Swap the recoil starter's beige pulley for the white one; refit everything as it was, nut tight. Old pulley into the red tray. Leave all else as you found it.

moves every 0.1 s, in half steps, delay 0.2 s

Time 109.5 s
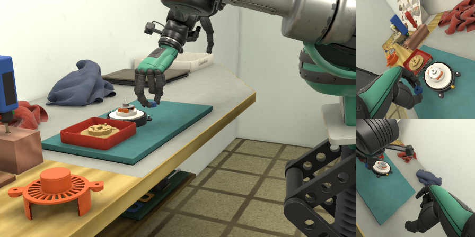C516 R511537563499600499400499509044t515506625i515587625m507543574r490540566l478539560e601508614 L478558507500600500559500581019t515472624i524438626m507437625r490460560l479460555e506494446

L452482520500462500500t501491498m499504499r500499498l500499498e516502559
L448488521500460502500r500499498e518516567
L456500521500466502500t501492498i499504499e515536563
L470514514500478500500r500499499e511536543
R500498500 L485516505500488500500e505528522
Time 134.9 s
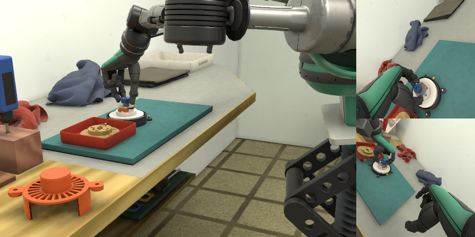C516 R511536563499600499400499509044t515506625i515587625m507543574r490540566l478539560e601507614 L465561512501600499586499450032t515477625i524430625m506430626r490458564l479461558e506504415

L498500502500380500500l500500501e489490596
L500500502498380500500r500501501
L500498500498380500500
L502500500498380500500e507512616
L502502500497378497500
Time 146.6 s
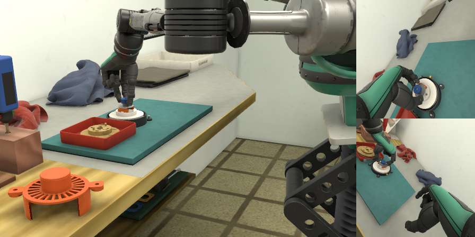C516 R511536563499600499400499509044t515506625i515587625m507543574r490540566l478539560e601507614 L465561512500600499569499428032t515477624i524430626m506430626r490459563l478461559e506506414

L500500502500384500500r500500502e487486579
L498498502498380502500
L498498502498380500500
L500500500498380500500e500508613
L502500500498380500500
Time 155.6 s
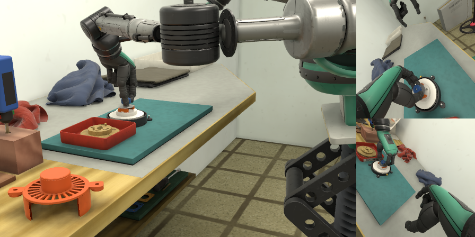C516 R511537563499600499400499509044t515506625i515587625m507543574r490540566l478539560e601507614 L465561512500600500468500405016t520468624i523437625m505438625r490457556l478458551e504514424

L500500500500496500500
Lt490475489
hold
hold
Lt489475490i498512496
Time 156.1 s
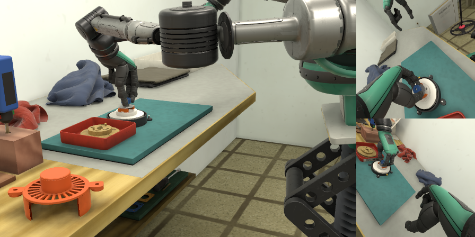C516 R511536563499600499400499509044t515506625i515587625m507543574r490540566l478539560e601507614 L465561512500600500466500406015t519468624i524438625m505438625r490457556l478458551e504515425

L500498500t493482494i499508498m500508497
Lt497495498i500502499m500503499
L500498500t500501500i500499500m500499500
Lt500501500i500499500m500499500
Lt499502500i500498500m500498500
Lt498502500i500498500m500497500
L500494500t497507500i500494500m500493500r500501502l500501501
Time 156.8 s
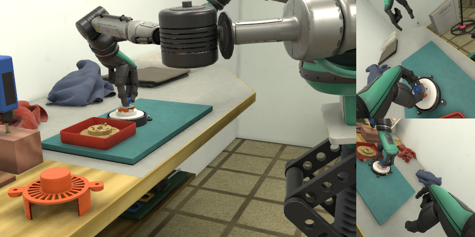C516 R511537563499600499400499509044t515506625i515587625m507543574r490540566l478539560e601507614 L465561512500600500466500406020t521470624i524436625m505436625r490457556l478458551e504515425

L500482500t496513500i500488500m501488500r500501504l500502504
L500466498t497516500i500485500m501486500r500502507l500501503
L504448491t497511500i500489500l501501505
L511434480r500501503
L522426458r500500502l500500503e508466453
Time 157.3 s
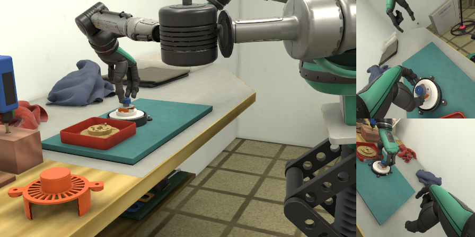C516 R511537563499600499400499509044t515506625i515587625m507543574r490540566l478539560e601507614 L465555512500600500466500406050t516486624i524421625m506421625r490459562l478460554e504512424

L532426438m500499500r500500502l500500502e515466432
L537440424r500500502e521476423
L539454427r500500502l500500501e524486428
L530470441r500500502l500500501
L521480462
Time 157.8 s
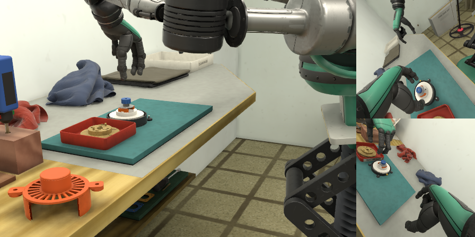C516 R511536563499600499400499509044t515506625i515587625m507543574r490540566l478539560e601507614 L472540499500600500466500406054t515488624i524419625m506419625r490460565l478460558e508506408

L510490482
Ll501501501
hold
hold
hold
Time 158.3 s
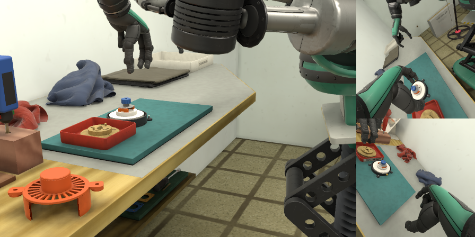C516 R511537563499600499400499509044t515506625i515587625m507543574r490540566l478539560e601507614 L475537492500600500466500406054t515488624i524419625m506419625r490460566l479461559e510505403

hold
hold
hold
hold
hold
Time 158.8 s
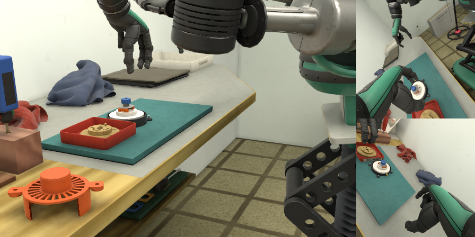C516 R511536563499600499400499509044t515506625i515587625m507543574r490540566l478539560e601507614 L475537492500600500466500406054t515488624i524419625m506419625r490460566l479461560e510505404

hold
hold
hold
hold
hold
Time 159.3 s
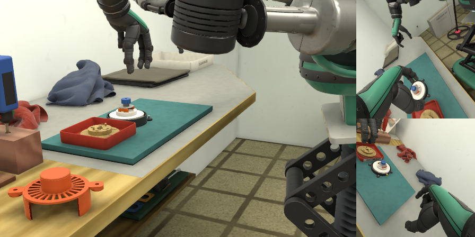C516 R511536563499600499400499509044t515506625i515587625m507543574r490540566l478539560e601507614 L475537492500600500466500406054t515488624i524419625m506419625r490460566l479461560e510505404

done
